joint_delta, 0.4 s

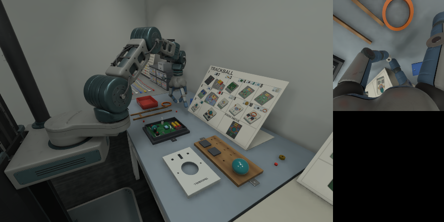R joints 25 -59 48 67 1 64 38, 623 203 859, 1 0 -100, 100 -9 1, 9, tips 0 -12 158, 116 0 145, 0 15 158, -116 0 145. Torso joints 551. Base. Camera 185 -572 1224, 37 81 -45, 90 -43 -2

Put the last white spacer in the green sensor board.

R647378372697493434491491t500502499i503500497m500496499r499500499 B500500500
